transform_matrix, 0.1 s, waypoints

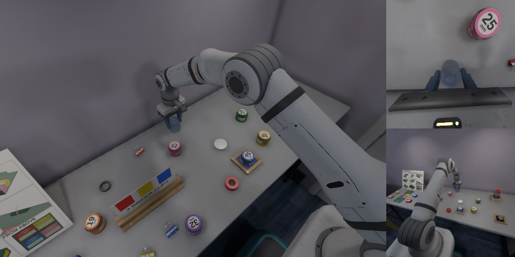R 755 -17 45, 0 0 -100, 0 100 0, 49. Camera 256 294 666, 50 -42 -75, -67 -74 -3
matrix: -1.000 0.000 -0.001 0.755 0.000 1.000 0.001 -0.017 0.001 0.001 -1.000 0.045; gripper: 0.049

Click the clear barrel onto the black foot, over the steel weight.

matrix: -1.000 0.000 0.000 0.750 0.000 1.000 0.002 -0.022 0.000 0.002 -1.000 0.076; gripper: 0.037
